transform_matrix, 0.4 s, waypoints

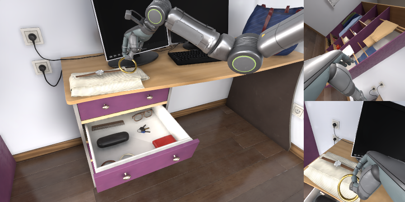R 801 -413 874, 24 24 -94, 70 -71 0, 0, tips 21 44 128, 22 63 131, 8 54 74, -12 51 66, -26 50 60. L 665 367 969, 54 -84 -7, -84 -54 3, 114, tips 18 13 147, 25 -124 148, 5 -124 149, -15 -125 145, -33 -123 122. Camera 436 261 1169, 28 -78 -56, -94 -35 3
right matrix: 0.668 0.704 0.243 0.801 0.662 -0.711 0.238 -0.413 0.340 0.002 -0.940 0.874; gripper: 0.000; thumb: 0.021 0.044 0.128; index: 0.022 0.063 0.131; middle: 0.008 0.054 0.074; ring: -0.012 0.051 0.066; little: -0.026 0.050 0.060
left matrix: 0.061 -0.842 0.537 0.665 -0.039 -0.539 -0.841 0.367 0.997 0.030 -0.066 0.969; gripper: 0.114; thumb: 0.018 0.013 0.147; index: 0.025 -0.124 0.148; middle: 0.005 -0.124 0.149; ring: -0.015 -0.125 0.145; little: -0.033 -0.123 0.122

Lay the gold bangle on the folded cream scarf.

right matrix: 0.668 0.703 0.242 0.819 0.662 -0.711 0.239 -0.432 0.340 0.001 -0.940 0.816; thumb: 0.024 0.061 0.119; index: 0.026 0.048 0.121; middle: 0.008 0.053 0.075; ring: -0.012 0.051 0.065
left matrix: 0.060 -0.842 0.537 0.665 -0.040 -0.539 -0.841 0.367 0.997 0.029 -0.066 0.968
